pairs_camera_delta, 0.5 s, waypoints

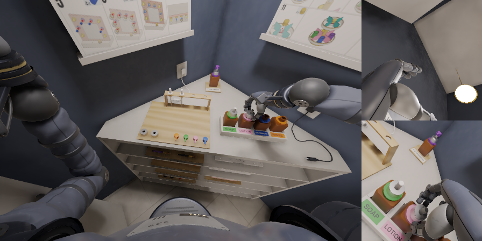R 302 -31 535, 1 62 79, -11 -78 62, 36, tips 15 21 124, 24 72 125, 6 72 125, -10 40 66, -21 39 59. L -232 -190 95, 62 -71 -33, 67 26 70, 96, tips 15 12 123, 21 -106 124, 4 -106 125, -13 -107 122, -28 -104 102. Camera 1392, 0 -62 -78

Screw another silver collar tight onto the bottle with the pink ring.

R: position x=+1 y=-1 z=+1 rotation rx=-0.1 ry=-14.6 rz=-17.8 grip=-8 thumb thumb_x=+0 thumb_y=+2 thumb_z=+0 index index_x=+0 index_y=-5 index_z=+0 middle middle_x=+0 middle_y=-4 middle_z=+0 ring ring_x=+0 ring_y=+0 ring_z=+0 little little_x=+1 little_y=+0 little_z=-1 | L: position x=+0 y=+0 z=+1 rotation rx=-0.1 ry=+0.0 rz=+0.0
